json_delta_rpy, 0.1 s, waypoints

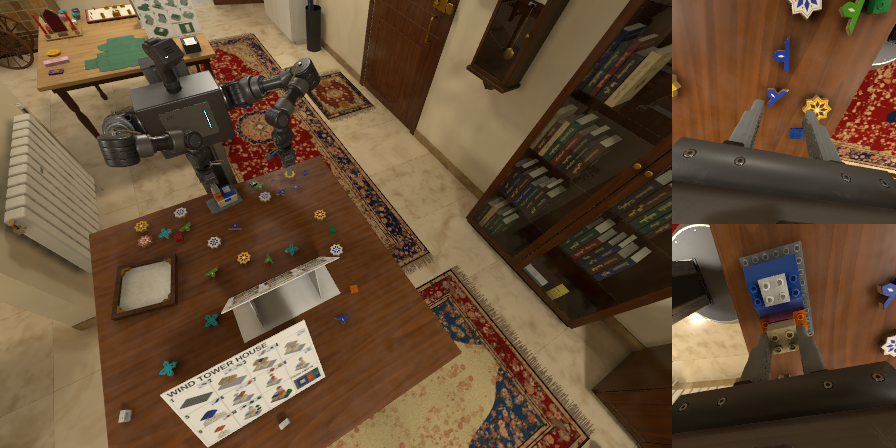R 368 -47 114, 0 0 -100, 100 10 0, 30. L 440 300 141, 0 0 -100, -100 -2 0, 48. Base. Camera 1394 -20 1156, -46 31 -83, 49 87 5

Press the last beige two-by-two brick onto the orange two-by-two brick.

{"right": {"position": {"x": 0.2, "y": 0.3, "z": -0.9}, "rotation": {"roll": 0.1, "pitch": 0.1, "yaw": -0.1}, "grip": 0.00}, "left": {"position": {"x": -0.6, "y": -0.3, "z": 0.3}, "rotation": {"roll": 0.1, "pitch": -0.1, "yaw": -0.6}}, "base": {"forward": 0.1, "left": 0.0, "turn_left": 0.0}}
